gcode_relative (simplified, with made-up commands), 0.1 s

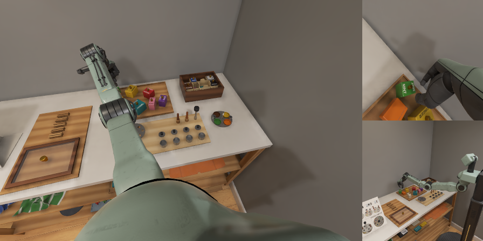R 920 125 99, 0 -17 -98, 100 3 0, 14, tips 19 33 149, 21 80 151, 8 53 90, -13 48 80. Base. Head -19 52. Camera 102 -24 624, 59 -20 -78, -33 -95 0

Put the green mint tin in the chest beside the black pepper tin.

G91 G1 X-0.1 Y4.2 Z-2.7 A0.0 B0.0 C-0.5 S14.3
M100 (thumb) 0.0 1.1 -0.3
M100 (index) 0.0 -1.1 0.1
